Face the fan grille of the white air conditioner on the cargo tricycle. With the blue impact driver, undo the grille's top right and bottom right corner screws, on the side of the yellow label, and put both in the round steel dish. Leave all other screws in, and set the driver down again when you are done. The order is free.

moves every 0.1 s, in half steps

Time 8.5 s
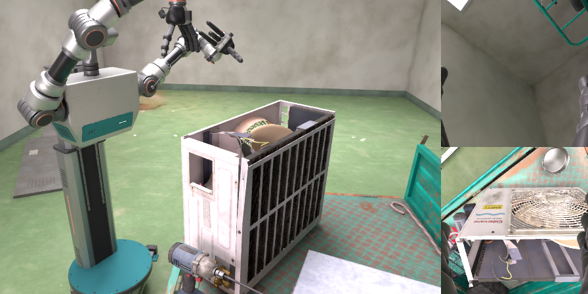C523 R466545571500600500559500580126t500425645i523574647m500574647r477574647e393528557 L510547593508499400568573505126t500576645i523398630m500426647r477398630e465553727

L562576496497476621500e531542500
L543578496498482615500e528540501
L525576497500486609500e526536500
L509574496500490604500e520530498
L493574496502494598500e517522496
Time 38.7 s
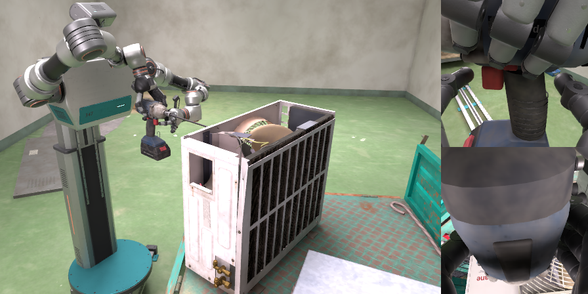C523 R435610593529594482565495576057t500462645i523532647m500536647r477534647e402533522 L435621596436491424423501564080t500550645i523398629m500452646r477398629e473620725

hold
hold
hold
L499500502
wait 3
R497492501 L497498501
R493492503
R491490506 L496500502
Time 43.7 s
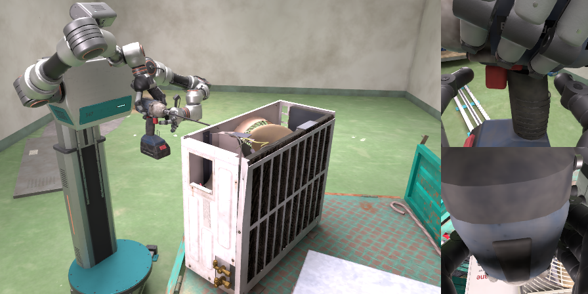C523 R434609594529594482564495576057t500462645i523532647m500536647r477534647e402532523 L435620596435491424424499565080t500550645i523398629m500452646r477398629e475617725

hold
hold
hold
R498490499
R500490500
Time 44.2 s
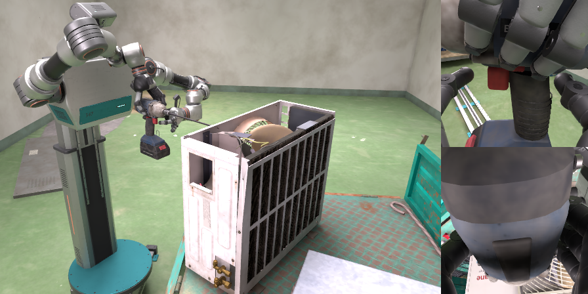C523 R434609594529594482564495576057t500462645i523532647m500536647r477534647e402532523 L435620596435491424424499565080t500550645i523398629m500452646r477398629e475617725

R500490500
R500490500
R501490498
R501490498
R501490498
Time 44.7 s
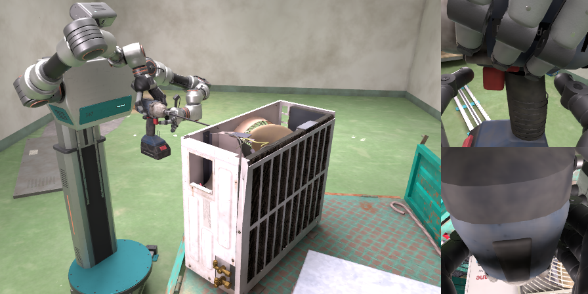C523 R435609594529594482564495576057t500462645i523532647m500536647r477534647e402532522 L435620596435491424424499565080t500550645i523398629m500452646r477398629e475617725

R501490498
hold
R501490498
hold
hold
R502490497
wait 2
Lt500496499m500506498
Lt500491493m500511491
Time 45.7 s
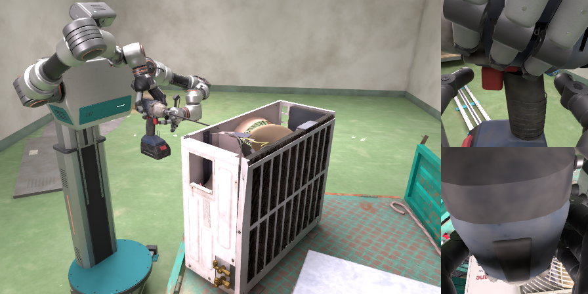C523 R435609594529594483564495577057t500462645i523532647m500536647r477534647e402533522 L435620596435491424424500565079t500549645i523398629m500453646r477398629e475617725

Lt500489490m500513487
Lt500491490m500507491
Lm500499501
hold
Lt500499498
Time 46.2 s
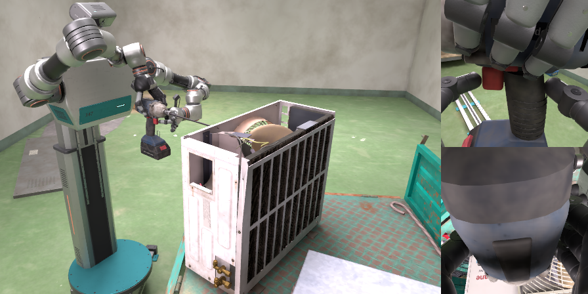C523 R435609594529594483564495577057t500462645i523532647m500536647r477534647e402533522 L435620596435491424424500565059t500537634i523398629m500461639r477398629e475617725

Lt500499498
Lt500499497m500500501
Lt500497499m500504499
Lt500493502i500502502m500518496r500502502
Lt500500499i500499500m500505493r500499500
Lt500497500i500501501m500508499r500501501
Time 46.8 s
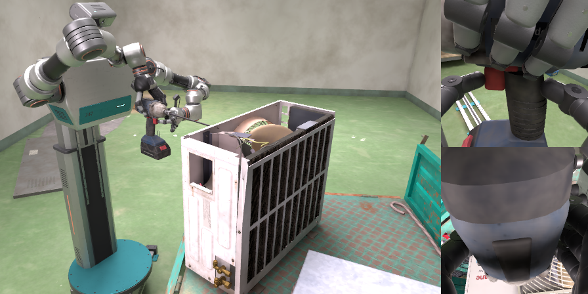C523 R435609594529594483564495577057t500462645i523532647m500536647r477534647e402533522 L435620596435491424424500565050t500533633i523398630m500465639r477398630e475617725

Lt500489498i500505504m500520495r500505504
Lt500481495i500506505m500535490r500506505
Lt500479494i500506505m500535487r500506505
Lt500479490i500506505m500528486r500506505
Lt500478489i500507505m500527487r500507505
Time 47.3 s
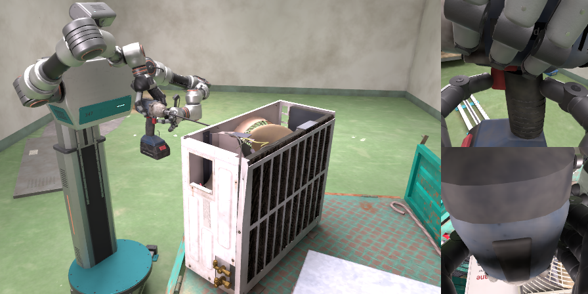C523 R435609594529594482564495577057t500462645i523532647m500536647r477534647e402533522 L434620597435491425424499565043t500533634i523404635m500473638r477404635e475617725

Li500507505r500507505
Li500507504m500526488r500507504
Li500507504r500507504
Li500507504r500507504
Li500507504r500507504
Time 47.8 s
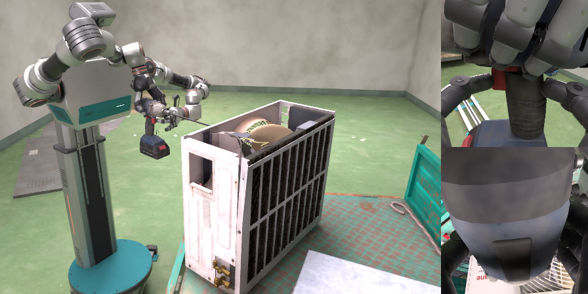C523 R434609594529594482564495577057t500462645i523532647m500536647r477534647e402533522 L434620597435491425424499565044t500534633i523415641m500473637r477415641e475617725

L507502493
hold
Li500503501m500524489r500503501
hold
hold
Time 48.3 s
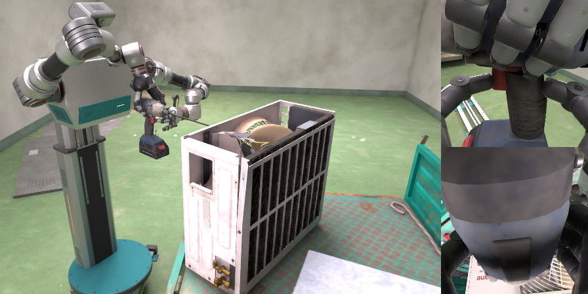C523 R434609595528594482564495577057t500462645i523532647m500536647r477534647e402533522 L433620598435491425425500566044t500535633i523421645m500474637r477421645e475617725

Lt500476488i500501501m500524490r500501501
Lt500477487m500525489
Lt500481489i500501500m500522491r500501500
Lt500485490m500523482
Lt500497498m500518482
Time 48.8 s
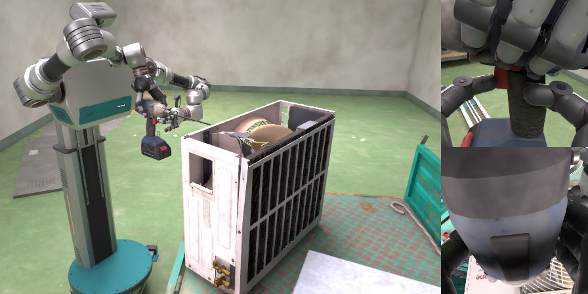C523 R435609593529594482564495577057t500461645i523531647m500535647r477533647e402532522 L436620596436492424424500565021t500516623i523423645m500477635r477423645e475617725

L499500502500500500500t500493501m500523484
Lt500500504m500511492
Lt500508504m500494504
Lm500489506
Lm500492504
